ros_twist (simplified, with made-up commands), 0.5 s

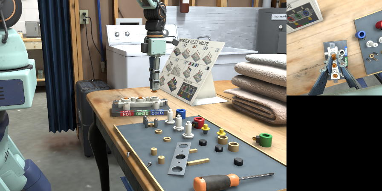R 530 289 868, -1 0 -100, -2 -100 0, 16. Camera 160 -765 1112, 28 93 -25, 96 -29 0

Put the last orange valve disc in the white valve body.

twist: {linear: {x: 0.002, y: 0.007, z: -0.026}, angular: {x: 0.00, y: 0.00, z: 0.00}}
gripper: {position: 0.013}
